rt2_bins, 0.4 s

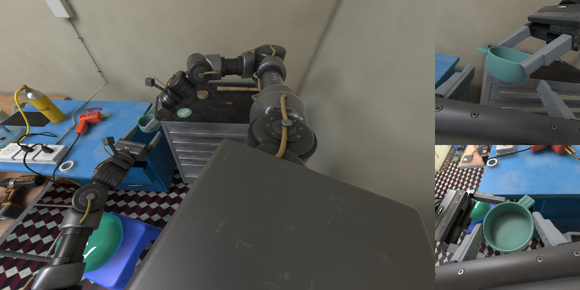R 547 -360 135, 60 48 -64, 62 -79 0, 81. L 542 -320 101, 23 -97 -3, -97 -23 0, 105. Camera 86 -70 533, 29 -57 -76, -89 -46 0

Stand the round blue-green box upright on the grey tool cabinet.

0 111 64 119 128 128 91 77 120 163 133 168 138 128 12
